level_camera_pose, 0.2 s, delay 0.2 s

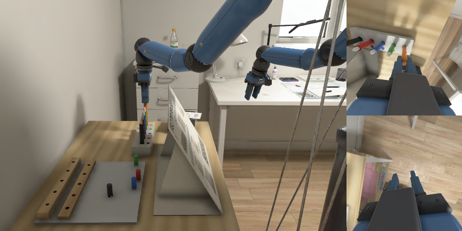R 378 407 1352, -10 95 30, 90 -5 43, 34. L -118 382 1210, 0 100 0, 0 0 100, 15. Base. Camera 1345, 0 35 94, 100 -1 0
R595602588490595530590495543034 L470596552500600500500500600015 B500500500

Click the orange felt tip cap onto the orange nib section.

R594602588490595530590495543034 L470596553500600500500500600030
